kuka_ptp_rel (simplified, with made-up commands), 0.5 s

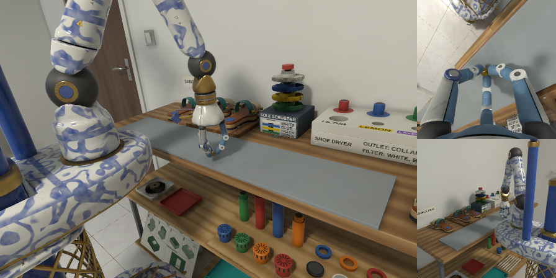R joints 37 22 3 135 -3 22 -46, 325 -178 42, 0 0 -100, 97 26 0, 12, tips 0 -15 147, 11 6 145, -12 8 147. Torso joints 541. Base. Camera -159 -640 370, 66 64 -40, 66 -74 -10

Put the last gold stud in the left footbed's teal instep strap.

PTP_REL {A1 -7.39, A2 -10.14, A3 3.38, A4 -4.07, A5 0.81, A6 13.99, A7 8.23}
GRIP(8.7)
SET_middle({middle_x -0.3, middle_y -1.5, middle_z -0.8})
